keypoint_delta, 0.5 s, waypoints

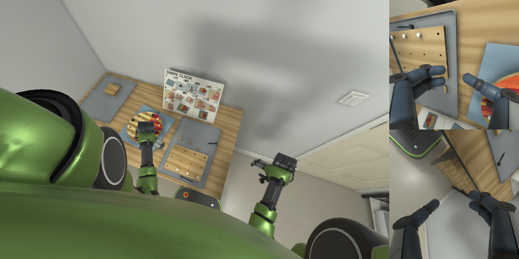R 357 850 182, -25 91 35, -52 -42 74, 56, tips 0 -37 145, 12 36 147, -12 36 147. L -226 873 329, 31 94 -16, -83 35 44, 28, tips 0 23 130, 12 -22 131, -12 -22 131. Base. Camera 1828, 0 89 46, 100 0 0

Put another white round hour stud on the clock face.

R500500499503502498498498504t500500500i500500500 L605517378489504511503504518t500501500i500499500m500500500 B500500500
